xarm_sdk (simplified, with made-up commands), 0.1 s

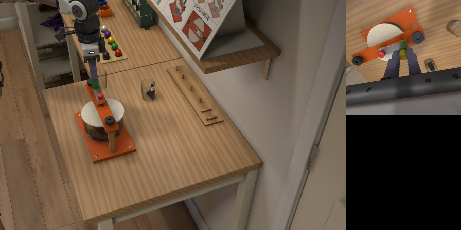R 567 66 209, 0 -4 -100, 18 98 -4, 17. Base. Camera 344 -1037 1028, 30 68 -67, 92 -40 2
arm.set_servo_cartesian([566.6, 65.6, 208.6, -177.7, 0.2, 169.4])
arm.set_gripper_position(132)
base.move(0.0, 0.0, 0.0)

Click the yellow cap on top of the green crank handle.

arm.set_servo_cartesian([566.6, 65.6, 209.6, -177.7, 0.2, 169.4])
arm.set_gripper_position(248)
base.move(0.0, -0.1, 0.0)
